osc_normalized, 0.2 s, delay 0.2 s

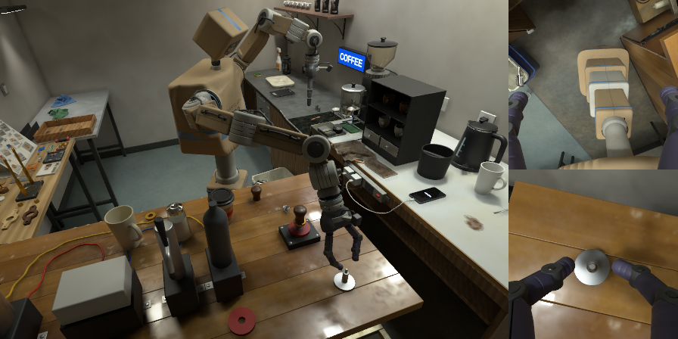R 531 -654 1193, 32 -39 -87, -77 -63 0, 36, tips 0 -26 146, 0 26 147. L 401 84 1373, 0 0 -100, 0 -100 0, 126, tips 0 75 146, 0 -74 147. Base. Camera 419 -1200 1829, -18 82 -55, 98 19 -5

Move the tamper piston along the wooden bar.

[0.000, -0.002, -0.091, 0.000, 0.000, 0.000, 0.43, 0.000, 0.000, 0.000, 0.000, 0.000, 0.000, 0.000, 0.000, 0.000, 0.000, 0.000, 0.000, -1.00, 0.000, 0.000, 0.000, 0.000, 0.000, 0.000, 0.000, 0.000, 0.000]
